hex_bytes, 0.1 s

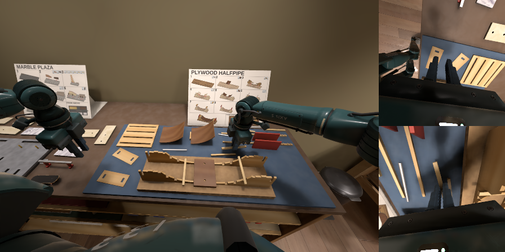R 198 470 398, 0 100 1, 10 1 -99, 7. L -361 370 292, 0 100 0, 6 0 100, 18. Base. Head 15 41. Camera 1383, 0 66 75, 100 0 0

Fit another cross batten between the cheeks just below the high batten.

7C787376D7ED7FA6AEFFF800800800800800800D61800800800800800
